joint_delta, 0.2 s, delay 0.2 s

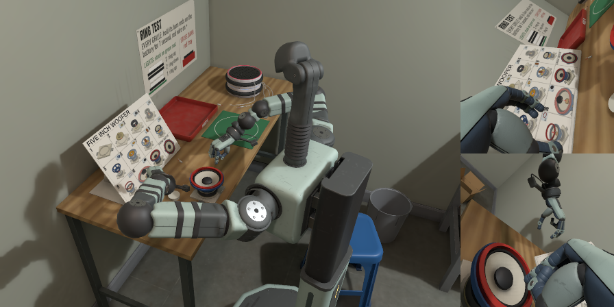R joints 101 67 75 125 27 -10 -97, 429 -107 141, 13 32 -94, 32 88 34, 0, tips 18 37 68, 15 39 104, 5 36 62, -9 34 56. L joints 118 53 51 125 17 32 -74, 530 129 146, 42 -8 -91, -74 55 -39, 45, tips 12 -10 104, 20 -68 106, 5 -68 105, -8 -34 55. Torso joints 688. Base. Camera -297 824 1089, 46 -65 -61, -81 -58 1

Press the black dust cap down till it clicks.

R570632504520577386468500t500500500i500502500m500500500r500500501 L499499500498499499500501t501500501i500500500m500501500r500499500 B500500500
